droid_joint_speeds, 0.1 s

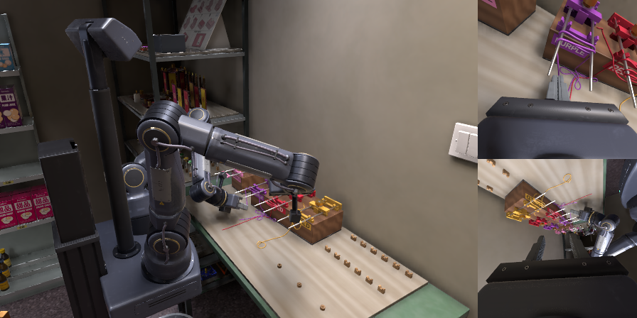R joints 27 -4 -10 101 35 83 -109, 369 -318 1081, 37 70 -62, -89 46 -1, 50. L joints -5 62 41 130 -128 88 -26, 436 16 846, 82 6 -57, 25 -93 26, 0. Torso joints 451. Base. Camera -165 -977 1522, 47 80 -37, 86 -51 -2

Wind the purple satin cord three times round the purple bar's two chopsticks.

[0.00, 0.00, 0.00, 0.00, 0.00, 0.00, -0.01, 0.55, -0.36, 0.13, 0.15, -0.48, 0.29, 0.05, -0.23, 1.00, 0.002, 0.000, 0.000, 0.00]
